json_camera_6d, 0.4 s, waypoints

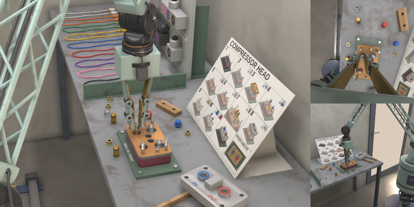R -58 52 1561, -3 87 50, 96 -12 26, 18. Base. Camera 930, 3 -86 -50
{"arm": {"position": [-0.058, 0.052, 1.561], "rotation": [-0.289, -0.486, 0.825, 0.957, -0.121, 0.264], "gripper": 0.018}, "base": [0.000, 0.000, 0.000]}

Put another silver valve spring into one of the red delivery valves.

{"arm": {"position": [-0.058, 0.061, 1.566], "rotation": [-0.289, -0.487, 0.824, 0.957, -0.123, 0.263], "gripper": 0.016}, "base": [0.000, 0.000, 0.000]}
